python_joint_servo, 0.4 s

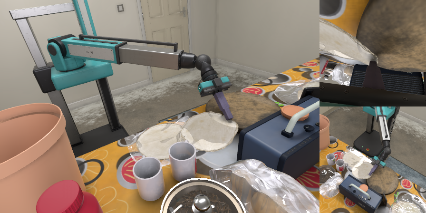R joints -40 83 294 -46 -55 -113, 875 477 801, 76 -14 -64, 18 98 0, 0. Torso joints 552. Camera 1330 -21 1246, -79 35 -50, 47 87 -12
arm.servo_j([-0.690, 1.446, 0.294, -0.802, -0.962, -1.966])
arm.gripper.move(0.000)
torso.move(0.552)

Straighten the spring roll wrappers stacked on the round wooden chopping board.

arm.servo_j([-0.693, 1.444, 0.301, -0.792, -0.962, -1.968])
arm.gripper.move(0.001)
